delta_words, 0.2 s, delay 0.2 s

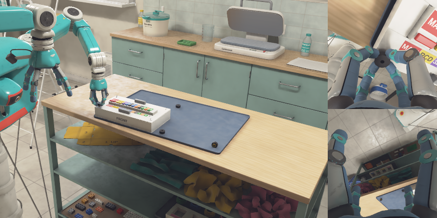R -335 389 992, 0 100 0, 26 0 97, 126, tips 0 -73 123, 72 0 123, 0 72 123, -72 0 123. L -288 678 1580, 1 100 1, 73 -1 68, 18, tips 0 16 122, 16 0 123, 0 -16 122, -16 0 122. Base. Camera 756, 1 40 91, 100 -4 0

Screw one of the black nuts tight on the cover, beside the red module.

R right 0 L down 2 near 1 cw 52 close 14t500488494i482502490m500518490r517502491 B500500500
